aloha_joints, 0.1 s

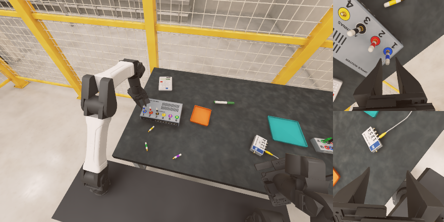R joints 3 -56 144 63 104 -116, 237 -370 184, 49 -21 -85, -81 -48 -35, 75. L joints 1 43 64 73 90 50, 483 259 96, 0 -1 -100, -76 65 -1, 27. Camera 27 17 699, 59 14 -79, 22 -98 0
[0.014, 0.744, 1.122, 1.270, 1.565, 0.879, 0.37, 0.053, -0.984, 2.520, 1.091, 1.812, -2.032, 1.00]

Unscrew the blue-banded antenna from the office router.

[0.047, 0.803, 1.021, 1.314, 1.564, 0.476, 0.37, 0.053, -0.984, 2.520, 1.091, 1.812, -2.032, 1.00]
